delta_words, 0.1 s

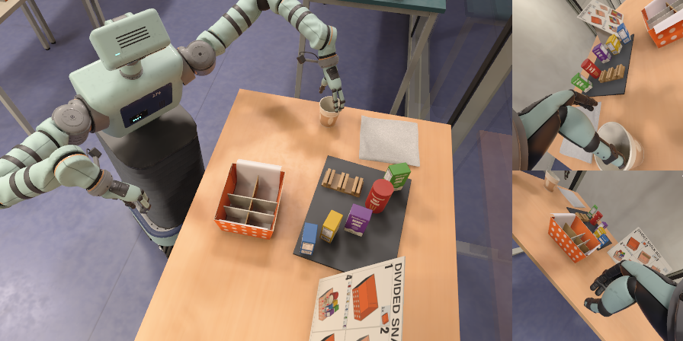R -319 830 470, 0 100 0, 99 0 -17, 14, tips 13 26 104, 17 53 105, 4 53 105. L 228 890 907, 0 100 -2, -47 1 88, 81, tips 12 10 103, 18 -89 104, 3 -89 105. Base. Camera 1023, -2 82 57, 100 2 0

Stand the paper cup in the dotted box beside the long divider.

R right 0 close 1t500499500m500500500 L right 13 down 2 away 20 tipaway 1 ccw 2t500500500i500500501m500500500 B500500500
